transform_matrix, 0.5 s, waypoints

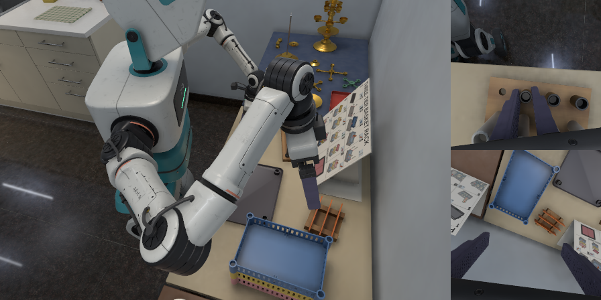R 456 -290 452, 26 1 -97, 0 100 1, 128. L 315 342 33, -24 2 -97, 7 100 0, 21. Base. Camera 316 -692 969, -6 68 -73, 100 3 -5
right matrix: -0.965 -0.002 0.261 0.456 0.000 1.000 0.010 -0.290 -0.261 0.009 -0.965 0.452; gripper: 0.128
left matrix: -0.967 0.068 -0.245 0.315 0.065 0.998 0.020 0.342 0.245 0.004 -0.969 0.033; gripper: 0.021
base: 0.000 0.000 0.000

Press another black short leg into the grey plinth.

right matrix: -0.965 -0.002 0.260 0.456 0.000 1.000 0.010 -0.290 -0.260 0.009 -0.965 0.452
left matrix: -0.967 0.068 -0.245 0.315 0.065 0.998 0.020 0.342 0.245 0.004 -0.969 0.054; gripper: 0.000
